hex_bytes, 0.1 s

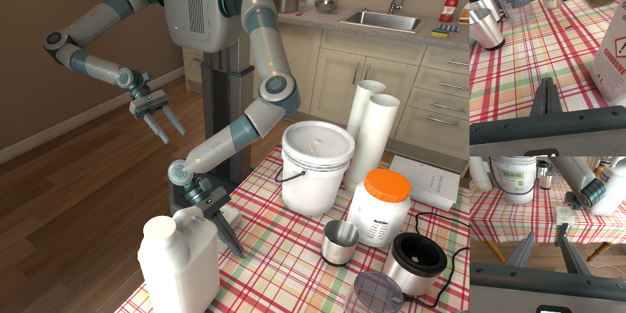R -203 580 904, 63 54 -56, -67 1 -74, 60. L 7 719 546, 57 64 -51, -67 0 -74, 1. Camera 736, 0 59 80, 100 0 0

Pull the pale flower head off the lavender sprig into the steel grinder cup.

80080080080080080087F800800800800800800D78
